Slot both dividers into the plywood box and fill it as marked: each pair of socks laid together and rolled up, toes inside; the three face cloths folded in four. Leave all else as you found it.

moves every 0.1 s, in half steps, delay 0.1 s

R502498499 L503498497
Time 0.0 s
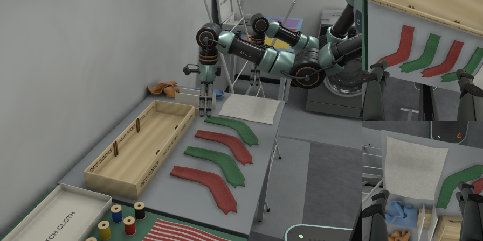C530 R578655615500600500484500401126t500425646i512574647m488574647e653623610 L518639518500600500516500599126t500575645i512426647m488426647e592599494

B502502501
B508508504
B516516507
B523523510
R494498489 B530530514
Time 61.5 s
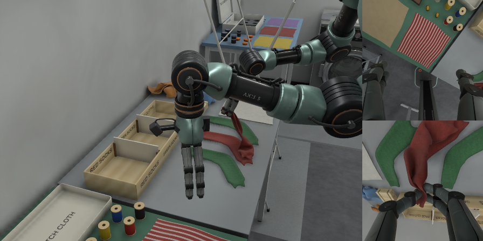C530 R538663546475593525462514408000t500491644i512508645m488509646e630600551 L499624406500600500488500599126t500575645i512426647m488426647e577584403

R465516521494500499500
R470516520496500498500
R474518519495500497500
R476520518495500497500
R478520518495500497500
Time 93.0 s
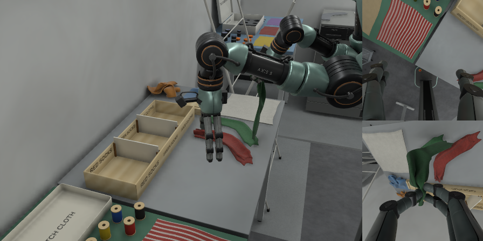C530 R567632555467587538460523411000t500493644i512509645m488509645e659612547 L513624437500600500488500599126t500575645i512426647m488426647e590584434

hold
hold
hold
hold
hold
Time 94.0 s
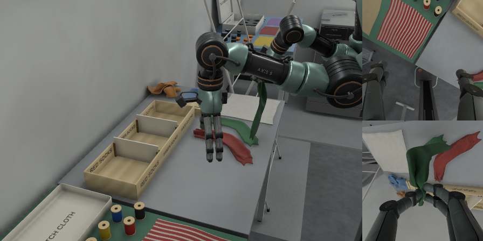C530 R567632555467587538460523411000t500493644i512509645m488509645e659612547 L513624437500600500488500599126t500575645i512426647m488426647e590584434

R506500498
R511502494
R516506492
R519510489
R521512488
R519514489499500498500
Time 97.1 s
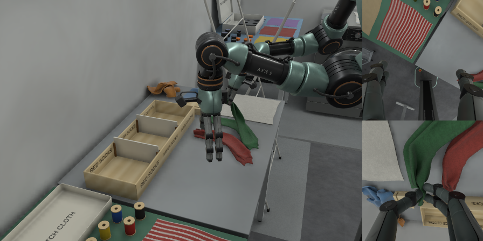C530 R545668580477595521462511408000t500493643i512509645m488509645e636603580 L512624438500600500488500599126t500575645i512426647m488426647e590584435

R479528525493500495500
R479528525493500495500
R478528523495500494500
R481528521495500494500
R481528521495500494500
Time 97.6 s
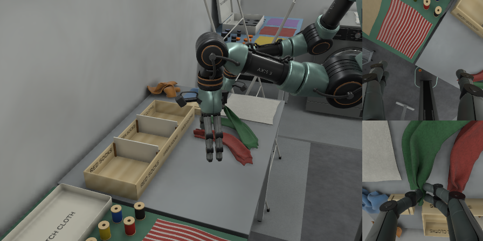C530 R538677587482597515463507407000t500493643i512509645m488509645e627603578 L513624438500600500488500599126t500575645i512426647m488426647e590584435

R485526520494500492500
R488522517494500492500
R489520515494500492500
R490520513494500492500
R492518512492500491500
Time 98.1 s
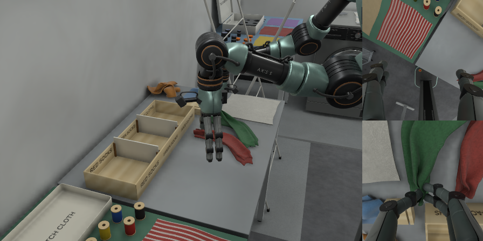C530 R533685593490599508464504407000t500493643i512509645m488509645e613601575 L513624437500600500488500599126t500575645i512426647m488426647e590584435

R493518511492500491500
R492516509492500491500
R495512507494500492500
R498506504496500495500
R501504502497500497500
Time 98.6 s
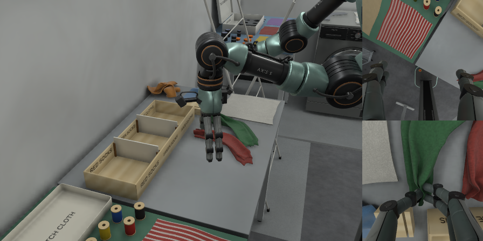C530 R531690595498600501464500407000t500493643i512509645m488509645e601597572 L512624437500600500488500599126t500575645i512426647m488426647e590584435

hold
R502498499
hold
hold
R503496497
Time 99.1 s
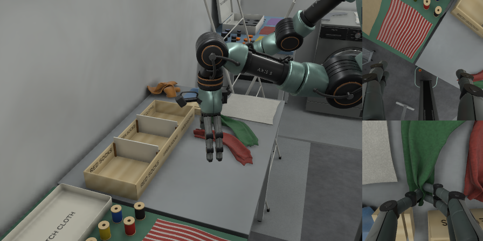C530 R531691596500600500464500407000t500493643i512509645m488509645e598596571 L513624437500600500488500599126t500575645i512426647m488426647e590584435

hold
R505492496
R506486495503500503500
R511480491506500508500
R515472487509500511500
R518464485510500512500
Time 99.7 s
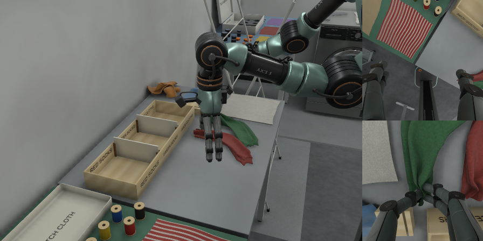C530 R532688594495600504464502407000t500493643i512509645m488509645e608600574 L512624437500600500488500599126t500575645i512426647m488426647e590584435

R519462482510500512500
R519464479510500512500 L503498497
R521466478510502510500
R524464472509500508500
R529462469508500509500
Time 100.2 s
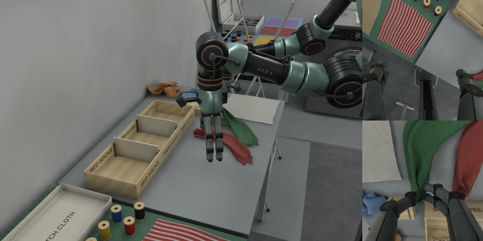C530 R537678589485598514463507407000t500493643i512509645m488509645e624602578 L513624437500600500488500599126t500575645i512426647m488426647e590584434

R532462466508500509500
R535462463509500508500
R536460462509500508500
R538460461509500508500
R538462461508500506500
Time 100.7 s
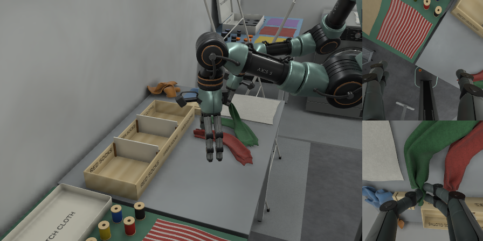C530 R546668579477595522463512408000t500493643i512509645m488509645e638603580 L513624437500600500488500599126t500575645i512426647m488426647e590584434

R536462459507500505500
R536460462507500505500
R534460466507502505500
R533462468507502502500
R530460467506500501500
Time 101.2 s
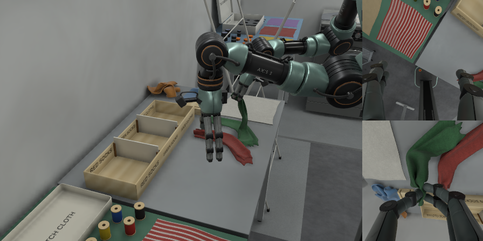C530 R554658571473592528461516409000t500493643i512509645m488509645e646603577 L513624437500600500488500599126t500575645i512426647m488426647e590584434

R529458469506500501500
R527456470506500501500
R529454469506500501500
R529454469506502501500
R529456469506502501500
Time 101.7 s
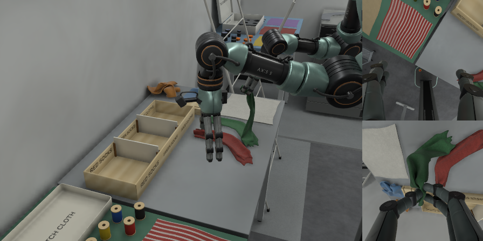C530 R562646562472590533461520410000t500493643i512509645m488509645e653607567 L513624437500600500488500599126t500575645i512426647m488426647e590584434

R527458470506500501500
R528462474506500501500
R528466477506502501500
R527474480504502499500
R524482482504500499500
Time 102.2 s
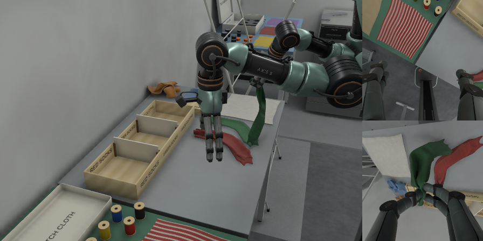C530 R568637556472589536460524411000t500493643i512509645m488509645e658611553 L513624437500600500488500599126t500575645i512426647m488426647e590584434

R524486488
R525492495
R527496498502502499500
R527496501
R523498502502500499500
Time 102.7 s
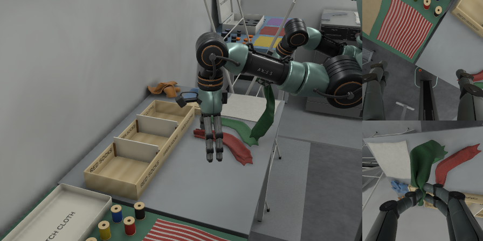C530 R576634554473588538460526412000t500493643i512509645m488509645e666610541 L513624437500600500488500599126t500575645i512426647m488426647e590584434

R517498502502500499500
R511498501
R506498501
hold
hold
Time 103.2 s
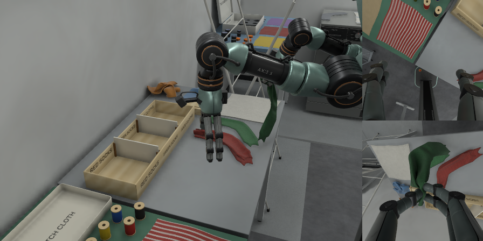C530 R578634554474588539460527412000t500493643i512509645m488509645e668609541 L513624437500600500488500599126t500575645i512426647m488426647e590584434

hold
hold
hold
hold
hold
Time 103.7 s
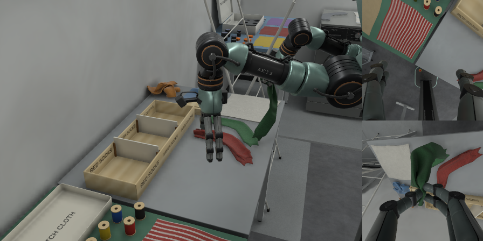C530 R578634554474588539460527412000t500493643i512509645m488509645e668609541 L513624437500600500488500599126t500575645i512426647m488426647e590584434

hold
hold
hold
hold
hold
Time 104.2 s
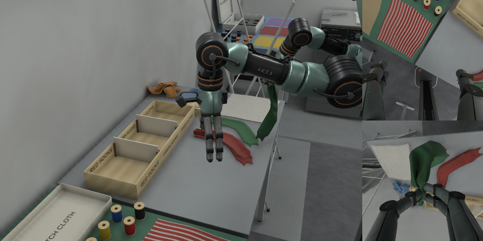C530 R578634554474588539460527412000t500493643i512509645m488509645e668609541 L513624437500600500488500599126t500575645i512426647m488426647e590584434

hold
hold
hold
hold
hold
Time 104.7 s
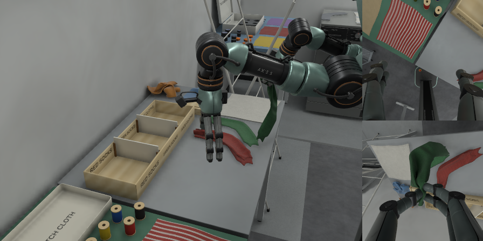C530 R578634554474588539460527412000t500493643i512509645m488509645e668609541 L513624437500600500488500599126t500575645i512426647m488426647e590584434

hold
hold
hold
hold
hold
